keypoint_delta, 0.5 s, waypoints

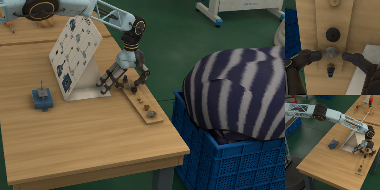R -3 931 1628, 0 100 0, -92 0 -40, 45, tips 0 -36 158, 30 124 157, 0 32 160, -30 124 157. Camera 952, 3 51 86, 100 -6 0

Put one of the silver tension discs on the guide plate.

R500500500475500488526500511t500515500i500500500m500486500r500500500
